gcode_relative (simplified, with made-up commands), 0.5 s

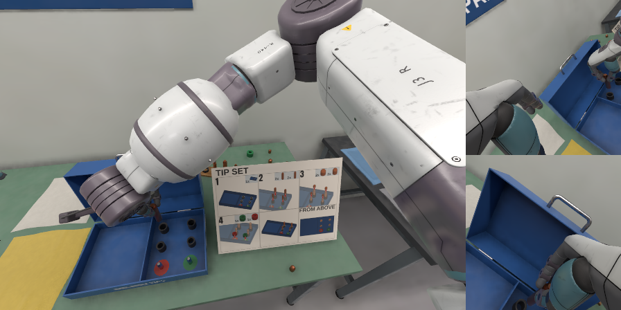R 533 184 163, 0 0 -100, 100 7 0, 5, tips 21 45 153, 30 67 154, 5 75 154. L 487 496 357, 1 1 -100, -90 44 -1, 119, tips 22 14 152, 30 -130 154, 6 -130 154. Base. Head -10 42. Camera 199 -15 648, 73 -13 -67, -17 -98 0

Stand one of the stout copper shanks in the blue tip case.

T1 G91 G1 X-0.6 Y1.5 Z-15.2 A-0.2 B-1.2 C-0.3 S0.0
